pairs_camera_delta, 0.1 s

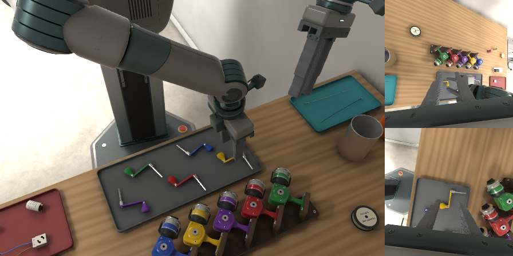R 103 48 914, 12 55 83, 47 70 -54, 50. L 227 -80 732, -22 86 45, -69 18 -70, 36. Camera 825, 0 -61 -80

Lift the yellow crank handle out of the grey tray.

R: position x=+2 y=+4 z=+6 grip=-26 | L: position x=+0 y=+0 z=+0
